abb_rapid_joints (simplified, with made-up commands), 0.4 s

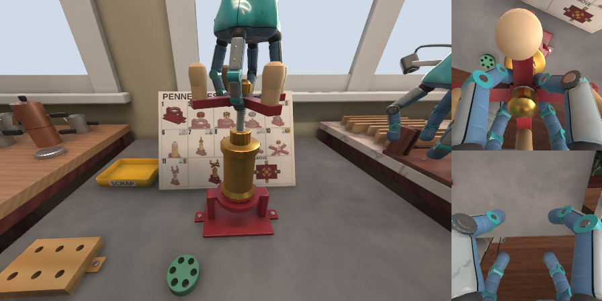R joints 84 82 -83 124 -83 78 13, 378 -316 210, -1 -1 -100, -70 -72 1, 67, tips 0 -40 123, 40 0 123, 0 40 123, -41 0 123. L joints 99 22 -73 87 -82 91 63, 411 -29 266, 0 0 -100, 93 -37 0, 28, tips 0 18 121, 23 0 122, 0 -23 122, -19 0 121. Torso joints 446. Base. Head 0 28. Camera 169 -1 307, 88 0 -47, 0 -100 0
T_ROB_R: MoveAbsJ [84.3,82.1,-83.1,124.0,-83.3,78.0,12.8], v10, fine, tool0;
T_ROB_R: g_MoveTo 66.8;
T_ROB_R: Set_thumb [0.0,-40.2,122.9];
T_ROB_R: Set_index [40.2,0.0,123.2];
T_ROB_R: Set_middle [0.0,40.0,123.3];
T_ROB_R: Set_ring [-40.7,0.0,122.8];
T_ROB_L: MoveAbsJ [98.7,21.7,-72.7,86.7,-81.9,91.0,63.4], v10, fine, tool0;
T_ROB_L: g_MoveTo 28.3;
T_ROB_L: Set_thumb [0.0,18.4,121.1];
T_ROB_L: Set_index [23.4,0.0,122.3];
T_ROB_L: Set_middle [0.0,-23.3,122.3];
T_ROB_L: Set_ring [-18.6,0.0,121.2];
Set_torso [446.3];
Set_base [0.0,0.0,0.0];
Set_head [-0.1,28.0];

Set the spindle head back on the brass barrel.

T_ROB_R: MoveAbsJ [84.3,82.1,-83.1,124.2,-83.3,78.0,12.9], v10, fine, tool0;
T_ROB_R: g_MoveTo 67.5;
T_ROB_R: Set_thumb [0.0,-40.4,123.0];
T_ROB_R: Set_index [40.5,0.0,123.2];
T_ROB_R: Set_middle [0.0,40.3,123.3];
T_ROB_R: Set_ring [-40.7,0.0,123.0];
T_ROB_L: MoveAbsJ [97.4,21.5,-70.7,87.9,-83.1,92.7,14.5], v20, fine, tool0;
T_ROB_L: g_MoveTo 13.9;
T_ROB_L: Set_thumb [0.0,-15.1,92.5];
T_ROB_L: Set_index [-24.8,0.0,75.2];
T_ROB_L: Set_middle [0.0,23.7,75.2];
T_ROB_L: Set_ring [24.0,0.0,76.5];
